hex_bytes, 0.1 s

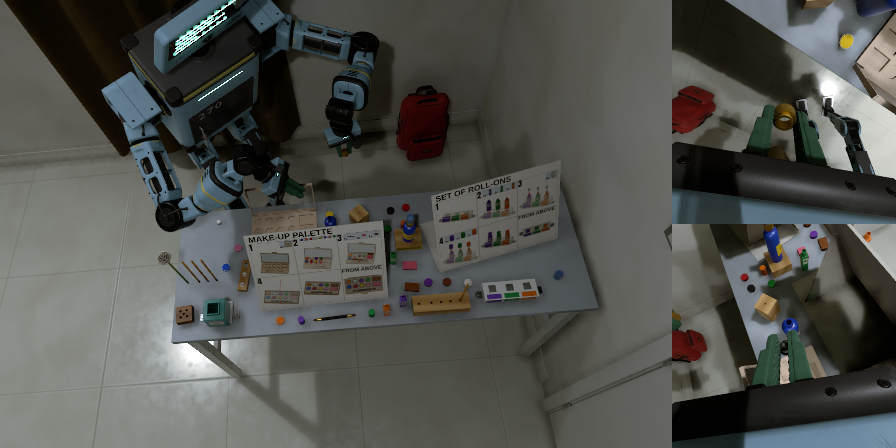R -210 1344 812, 67 74 -11, -17 0 -99, 10. L -74 1399 999, 0 100 0, -94 0 -35, 24. Base. Camera 1605, -6 89 46, 100 7 0

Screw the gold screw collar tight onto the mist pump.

8197FE81F800800800FF8800800800800800800FFF800800800
